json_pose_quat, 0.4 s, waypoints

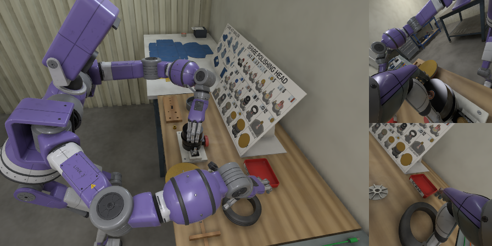R 647 -368 61, 0 0 -100, 94 34 0, 96, tips 15 -34 108, 21 128 109, 4 129 110, -13 129 106. L 535 -59 105, 0 0 -100, 40 92 0, 96, tips 15 14 122, 21 -106 124, 4 -106 126, -12 -106 122. Base. Camera 369 -699 703, 15 75 -65, 98 -17 3
{"right": {"position": [0.647, -0.368, 0.061], "rotation": [0.002, 0.574, 0.819, -0.001], "gripper": 0.096, "thumb": [0.015, -0.034, 0.108], "index": [0.021, 0.128, 0.109], "middle": [0.004, 0.129, 0.110], "ring": [-0.013, 0.129, 0.106]}, "left": {"position": [0.535, -0.059, 0.105], "rotation": [0.001, -0.206, -0.979, -0.001], "gripper": 0.096, "thumb": [0.015, 0.014, 0.122], "index": [0.021, -0.106, 0.124], "middle": [0.004, -0.106, 0.126], "ring": [-0.012, -0.106, 0.122]}, "base": [0.000, 0.000, 0.000]}

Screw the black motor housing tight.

{"right": {"position": [0.647, -0.367, 0.061], "thumb": [0.015, -0.034, 0.107], "index": [0.021, 0.129, 0.109]}, "left": {"position": [0.535, -0.059, 0.104], "rotation": [0.001, 0.200, -0.980, 0.000], "thumb": [0.015, 0.012, 0.123], "index": [0.021, -0.105, 0.125], "ring": [-0.012, -0.107, 0.122]}}
